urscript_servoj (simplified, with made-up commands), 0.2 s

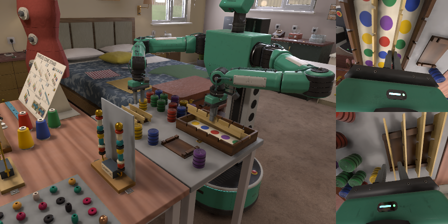R joints 87 36 -92 92 87 -86 -36, 630 -168 94, 0 0 -100, 100 5 0, 32. L joints 87 56 -94 124 86 -82 -18, 469 221 96, 1 -5 -100, 100 5 0, 4. Torso joints 549. Base. Camera 1322 891 591, -59 -70 -41, -77 64 4
right: servoj([1.5186, 0.6212, -1.6119, 1.6097, 1.5229, -1.4949, -0.6341])
right: rq_move(180)
left: servoj([1.5271, 0.9699, -1.6484, 2.1672, 1.4973, -1.4376, -0.3211])
left: rq_move(247)
set_torso([0.549])
set_base([0.000, 0.000, 0.0000])

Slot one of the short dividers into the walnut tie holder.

right: servoj([1.4723, 0.6182, -1.6260, 1.5962, 1.4849, -1.4557, -0.6398])
left: servoj([1.4931, 0.9693, -1.6633, 2.1603, 1.4574, -1.4125, -0.3236])
left: rq_move(255)
set_base([0.000, 0.000, -0.0004])
